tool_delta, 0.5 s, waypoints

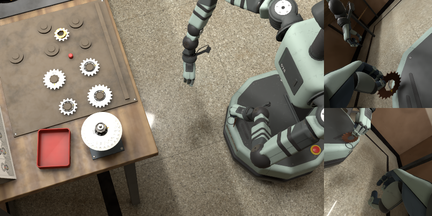R 161 2089 970, 0 100 0, -4 0 -100, 8, tips 14 25 90, 15 54 92, 5 37 62, -8 34 55. L 369 2129 813, 1 100 0, 83 -1 -56, 0, tips 14 -34 104, 20 -45 105, 6 -41 105, -8 -37 47. Base. Camera 2453, 1 93 37, 100 -1 0

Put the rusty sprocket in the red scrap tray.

R500500500500500500501t500500500i499500499m500500499r500500501 L500499499500500500501t498482492i498506497m497511493r500500500 B500500500
